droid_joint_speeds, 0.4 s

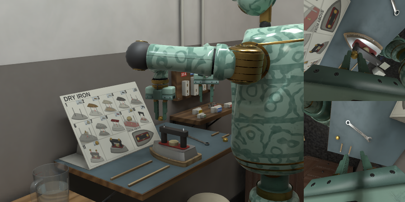R joints 84 62 -79 129 124 -114 -5, 364 -251 182, 0 1 -100, 94 33 0, 35. L joints 101 19 -103 99 -114 94 152, 439 43 162, 0 1 -100, -98 -19 0, 20. Torso joints 374. Base. Camera -249 1285 525, 49 -84 -21, -87 -50 -3

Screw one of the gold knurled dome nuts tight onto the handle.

[0.00, 0.00, 0.00, 0.00, 0.00, 0.00, -0.01, 0.68, 0.00, -0.06, 0.02, -0.02, -0.01, 0.03, 0.13, 0.86, 0.000, 0.000, 0.000, 0.000]
